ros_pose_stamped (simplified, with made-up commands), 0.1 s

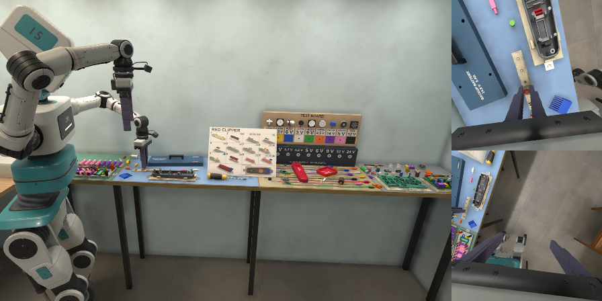R 405 -173 424, 0 0 -100, 0 -100 0, 128. L 424 318 36, 0 0 -100, -41 -91 0, 16. Base. Camera 510 -1259 712, 23 91 -35, 97 -23 2
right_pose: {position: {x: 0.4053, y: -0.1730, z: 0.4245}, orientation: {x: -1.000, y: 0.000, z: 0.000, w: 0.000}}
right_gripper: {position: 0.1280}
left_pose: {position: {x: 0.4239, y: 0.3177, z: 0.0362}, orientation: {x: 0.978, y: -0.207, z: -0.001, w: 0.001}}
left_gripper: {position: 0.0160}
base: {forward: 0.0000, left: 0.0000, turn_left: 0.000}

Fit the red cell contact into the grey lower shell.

right_pose: {position: {x: 0.4053, y: -0.1733, z: 0.4245}, orientation: {x: -1.000, y: 0.000, z: 0.000, w: 0.000}}
left_pose: {position: {x: 0.4239, y: 0.3177, z: 0.0612}, orientation: {x: 0.978, y: -0.206, z: -0.001, w: 0.001}}
left_gripper: {position: 0.0000}
